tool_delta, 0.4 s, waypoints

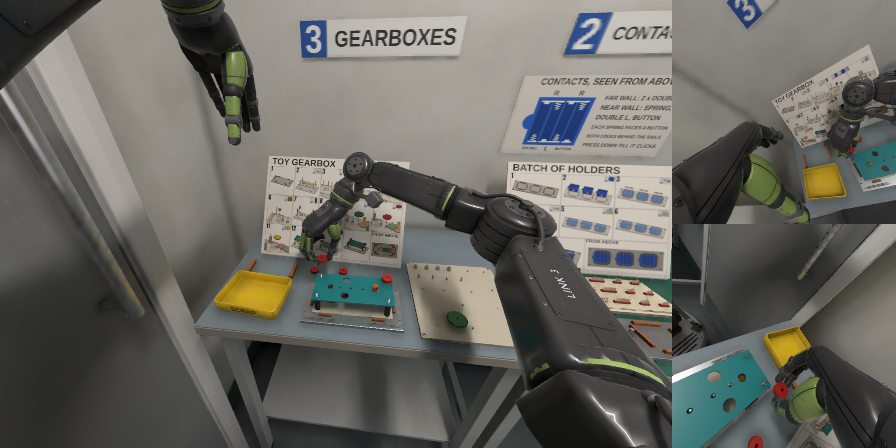R -32 358 467, 3 100 -1, -94 2 -34, 18, tips 15 31 124, 23 63 125, 6 64 125, -10 43 56, -22 42 51. L -138 57 389, 0 100 -1, 10 -1 -100, 96, tips 15 12 123, 21 -106 124, 4 -106 125, -13 -107 122, -28 -104 102. Base. Camera 445, 0 50 87, 100 0 0

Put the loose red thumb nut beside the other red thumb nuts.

R473484505500500587485t500517495i499492497m500491497r500500500l501499501 L500501500 B500500500
